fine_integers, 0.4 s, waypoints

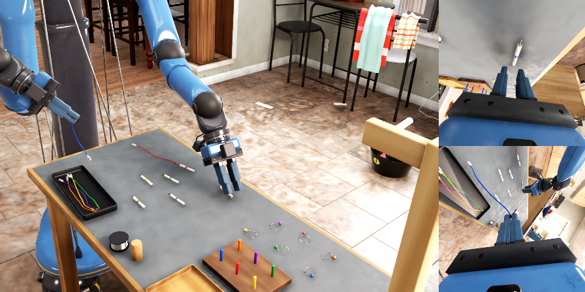R 494 -255 206, 62 53 -58, 5 71 70, 3. L 777 30 32, 57 -7 -82, 12 99 0, 22. Camera 1544 -678 719, -67 57 -48, 64 77 3
49386,-25476,20582,3918,23331,9387,302,77664,3019,3190,1523,25266,-510,2178

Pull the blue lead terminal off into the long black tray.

50310,-26965,17010,3909,23396,9293,6,74087,3023,6888,651,27023,-765,2178
